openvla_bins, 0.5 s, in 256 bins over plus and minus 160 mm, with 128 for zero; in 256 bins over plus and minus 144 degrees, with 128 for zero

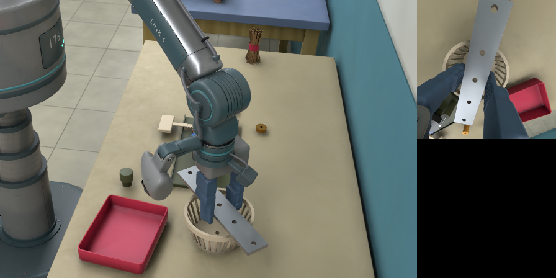R 2 133 991, -6 80 60, -85 28 -45, 41. Camera 771, 5 -80 -60

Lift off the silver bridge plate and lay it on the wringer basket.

128 133 132 128 129 129 159
